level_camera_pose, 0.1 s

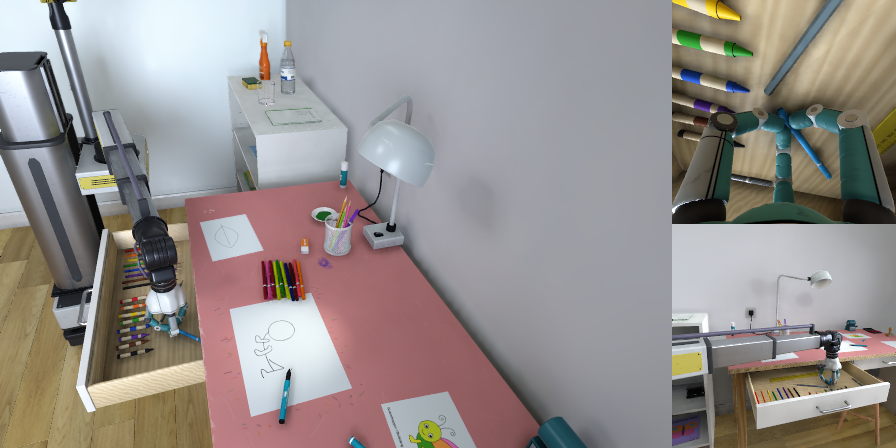R -387 876 760, -3 100 -7, 100 3 7, 4, tips 0 -8 132, 14 7 132, -6 3 133. Camera 1510, 3 56 83, 100 -6 0
R403719440497600493600503507004t500500500i500500500m500500500

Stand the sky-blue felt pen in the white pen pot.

R403715440497600493600503507000t500503498i494497497m505498497
